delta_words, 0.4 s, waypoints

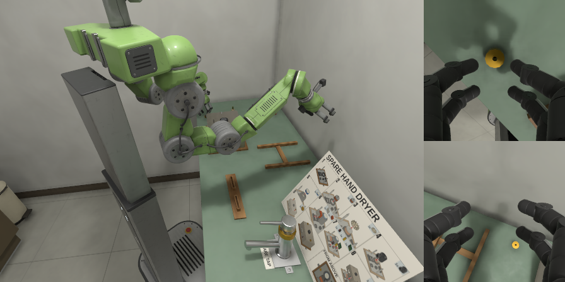R 415 489 838, 62 71 33, 47 0 -88, 54, tips 18 -35 147, 18 35 146, -18 35 146, -18 -35 147. L -115 764 1422, 1 100 1, 85 0 -52, 36, tips 19 26 147, 18 -26 147, -18 -26 146, -18 26 147. Base. Camera 807, -5 58 82, 100 8 0

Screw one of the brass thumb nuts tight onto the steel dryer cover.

R right 0t500499500i500501500m500501500r500500500 L down 28 away 1 tipnear 1 close 1i500501500m500499500r500501500 B500500500
